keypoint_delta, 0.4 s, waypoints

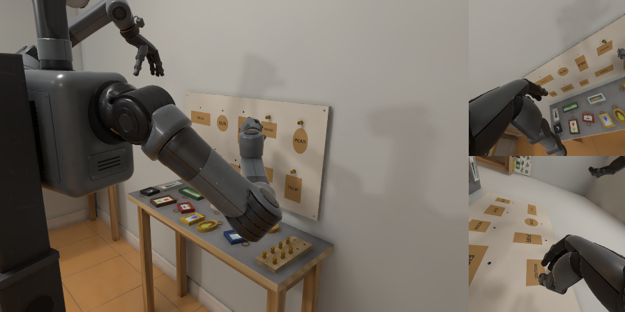R 101 223 1129, 61 26 75, -60 -47 64, 14, tips 17 33 122, 25 64 124, 6 64 124, -13 41 66. L -312 12 1175, 0 100 0, -48 0 -88, 96, tips 17 13 122, 29 -106 123, 6 -107 125, -18 -107 121. Base. Camera 596, 1 26 96, 100 -2 0

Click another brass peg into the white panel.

R549554448461590460472585476t499497501i500500500m500499501r500500501 L500500500 B500500500
